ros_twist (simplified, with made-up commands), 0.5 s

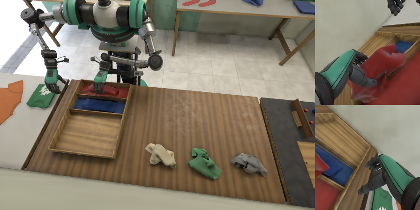R 454 -280 174, 11 2 -99, 99 7 11, 72, tips 13 -7 124, 22 80 126, 4 81 125, -13 79 122, -28 80 109. L 404 -36 137, 29 -2 -96, -93 24 -29, 70, tips 18 -2 125, 21 -92 128, 4 -84 127, -13 -83 122, -28 -84 109. Base. Camera 930 423 962, -47 -5 -88, -11 99 1

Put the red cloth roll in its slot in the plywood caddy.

right_twist: {linear: {x: -0.008, y: -0.029, z: 0.001}, angular: {x: 0.00, y: 0.00, z: 0.03}}
right_gripper: {position: 0.073}
right_thumb: {thumb_x: 0.000, thumb_y: 0.000, thumb_z: 0.000}
right_index: {index_x: 0.000, index_y: 0.000, index_z: 0.000}
right_middle: {middle_x: 0.000, middle_y: 0.000, middle_z: 0.000}
right_ring: {ring_x: 0.000, ring_y: 0.000, ring_z: 0.000}
right_little: {little_x: 0.000, little_y: 0.000, little_z: 0.000}
left_twist: {linear: {x: -0.001, y: -0.032, z: -0.003}, angular: {x: 0.01, y: -0.02, z: 0.00}}
left_gripper: {position: 0.056}
left_thumb: {thumb_x: 0.000, thumb_y: 0.000, thumb_z: 0.000}
left_index: {index_x: 0.000, index_y: 0.000, index_z: 0.000}
left_middle: {middle_x: 0.000, middle_y: 0.000, middle_z: 0.000}
left_ring: {ring_x: 0.000, ring_y: 0.001, ring_z: 0.000}
left_little: {little_x: 0.000, little_y: 0.000, little_z: 0.000}
cmd_vel: {linear: {x: 0.000, y: 0.000}, angular: {z: 0.000}}
